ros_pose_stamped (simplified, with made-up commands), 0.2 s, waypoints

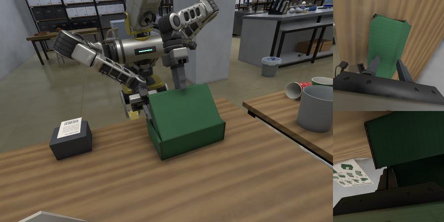R 545 -108 102, 96 0 -29, 1 100 1, 2. L 530 13 195, 35 0 -94, 94 0 35, 47. Base. Camera 1077 -221 448, -82 26 -51, 35 94 -8
right_pose: {position: {x: 0.5449, y: -0.1084, z: 0.1017}, orientation: {x: 0.007, y: 0.804, z: 0.003, w: 0.594}}
right_gripper: {position: 0.0021}
left_pose: {position: {x: 0.5296, y: 0.0135, z: 0.1946}, orientation: {x: 0.698, y: 0.694, z: 0.123, w: 0.125}}
left_gripper: {position: 0.0465}
base: {forward: 0.0000, left: 0.0000, turn_left: 0.000}

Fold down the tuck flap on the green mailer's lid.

right_pose: {position: {x: 0.5459, y: -0.1093, z: 0.1037}, orientation: {x: 0.011, y: 0.810, z: 0.001, w: 0.586}}
right_gripper: {position: 0.0000}
left_pose: {position: {x: 0.5407, y: 0.0147, z: 0.1746}, orientation: {x: 0.696, y: 0.697, z: 0.124, w: 0.123}}
left_gripper: {position: 0.0471}
